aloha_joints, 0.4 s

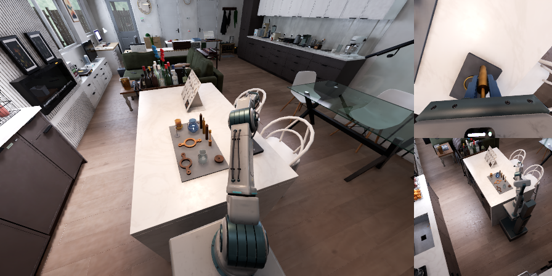R joints 23 61 -26 48 24 74 102, 641 -375 112, 0 0 -100, 58 -81 0, 22. Torso joints 606. Base. Head -19 42. Camera 3 123 713, 70 -24 -67, -32 -95 0
[0.400, 1.073, -0.453, 0.841, 0.412, 1.297, 1.777, 0.20, 0.606, 0.000, 0.000, 0.000, -0.329, 0.740]

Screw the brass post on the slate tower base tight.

[0.391, 1.078, -0.478, 0.833, 0.426, 1.305, 1.904, 0.32, 0.606, 0.000, 0.000, 0.000, -0.330, 0.740]
